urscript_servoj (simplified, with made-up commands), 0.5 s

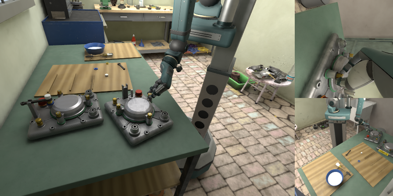R joints -87 54 132 -60 -57, 107 464 879, 53 42 -74, -62 78 0, 2, tips 15 35 125, 15 60 126, 6 43 74. Torso joints 747. Base. Camera -133 946 1251, 38 -71 -59, -86 -50 6
servoj([-1.5121, 0.9413, 2.3064, -1.0460, -0.9920])
rq_move(250)
set_thumb([0.015, 0.035, 0.125])
set_index([0.015, 0.060, 0.126])
set_middle([0.006, 0.043, 0.074])
set_torso([0.747])
set_base([0.000, 0.000, 0.0000])

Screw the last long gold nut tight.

servoj([-1.5026, 0.8994, 2.2892, -0.9185, -0.8752])
rq_move(255)
set_thumb([0.020, 0.072, 0.104])
set_index([0.024, 0.022, 0.104])
set_middle([0.006, 0.044, 0.069])
set_base([0.000, 0.000, -0.0002])
